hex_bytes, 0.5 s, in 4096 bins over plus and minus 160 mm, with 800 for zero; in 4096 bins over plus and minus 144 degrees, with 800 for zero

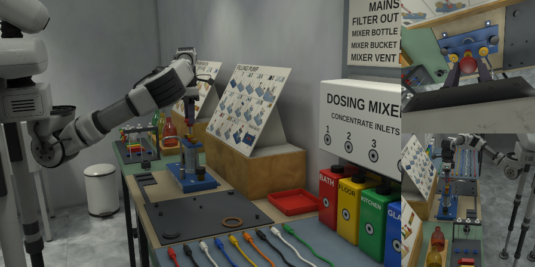R -52 264 1365, 0 100 1, 30 1 -95, 38. Base. Camera 485, -1 23 97, 100 5 0

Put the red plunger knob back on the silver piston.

7FA7F77FC7FD8047FF8A6800800800
